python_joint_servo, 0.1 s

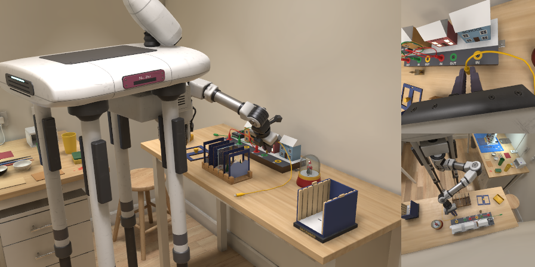R joints -52 106 100 131 121 82 -85, 715 -26 101, 55 23 -80, 6 -97 -24, 11. Torso joints 615. Base. Camera -664 -1158 787, 63 71 -33, 74 -67 -3
arm.servo_j([-0.899, 1.846, 1.747, 2.292, 2.108, 1.427, -1.492])
arm.gripper.move(0.011)
torso.move(0.615)
base.move(0.000, 0.000, 0.000)

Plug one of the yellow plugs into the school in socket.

arm.servo_j([-0.914, 1.786, 1.776, 2.289, 2.291, 1.456, -1.724])
arm.gripper.move(0.000)
